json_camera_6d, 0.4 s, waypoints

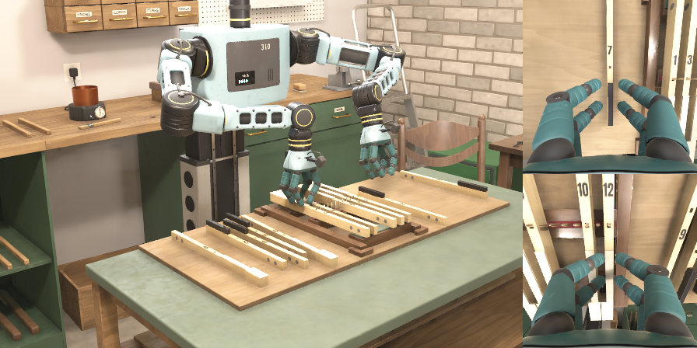R 104 65 1771, 3 97 23, -78 17 -60, 13, tips 19 -14 130, 19 15 131, -19 14 131, -19 -14 131. L 338 -5 1899, 18 98 -2, -79 13 -60, 22, tips 19 19 131, 19 -19 131, -19 -19 132, -19 19 131. Base. Camera 652, -2 -96 -29
{"right": {"position": [0.104, 0.065, 1.771], "rotation": [0.622, 0.166, -0.765, -0.782, 0.168, -0.600], "gripper": 0.013, "thumb": [0.019, -0.014, 0.130], "index": [0.019, 0.015, 0.131], "middle": [-0.019, 0.014, 0.131], "ring": [-0.019, -0.014, 0.131]}, "left": {"position": [0.338, -0.005, 1.899], "rotation": [0.592, -0.120, -0.797, -0.786, 0.132, -0.604], "gripper": 0.022, "thumb": [0.019, 0.019, 0.131], "index": [0.019, -0.019, 0.131], "middle": [-0.019, -0.019, 0.132], "ring": [-0.019, 0.019, 0.131]}, "base": [0.000, 0.000, 0.000]}

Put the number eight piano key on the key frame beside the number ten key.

{"right": {"position": [0.102, 0.036, 1.761], "rotation": [0.602, 0.171, -0.780, -0.798, 0.164, -0.580], "gripper": 0.020, "thumb": [0.019, -0.020, 0.131], "index": [0.019, 0.020, 0.131], "middle": [-0.019, 0.020, 0.131], "ring": [-0.019, -0.020, 0.131]}, "left": {"position": [0.338, -0.005, 1.899], "rotation": [0.592, -0.120, -0.797, -0.786, 0.133, -0.603], "gripper": 0.022, "thumb": [0.019, 0.019, 0.132], "index": [0.019, -0.019, 0.131], "middle": [-0.019, -0.019, 0.131], "ring": [-0.019, 0.019, 0.131]}, "base": [0.000, 0.000, 0.000]}
